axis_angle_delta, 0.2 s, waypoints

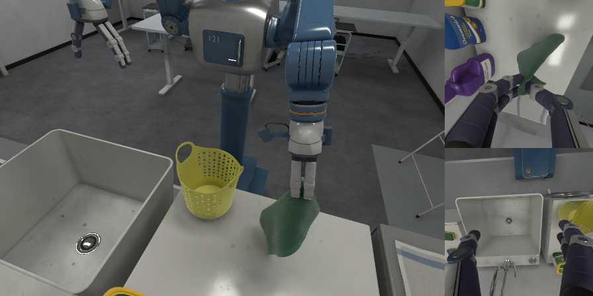R 547 -225 392, 0 0 -100, 0 100 0, 126, tips 0 -75 146, 12 74 147, -12 74 147. L 728 342 279, 28 20 -94, -96 4 -28, 0, tips 0 15 146, 12 0 146, -12 -1 147. Camera 1067 277 650, -72 -21 -66, -31 95 4

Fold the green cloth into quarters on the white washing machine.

right position: 0.0 0.0 0.0; rotation: 0.03 -1.00 0.01 0.1
left position: 0.0 0.0 0.0; rotation: -0.17 0.88 0.44 0.1; thumb: 0.0 -1.5 -0.6; index: 0.0 1.0 -0.5; middle: 0.0 1.1 -0.5
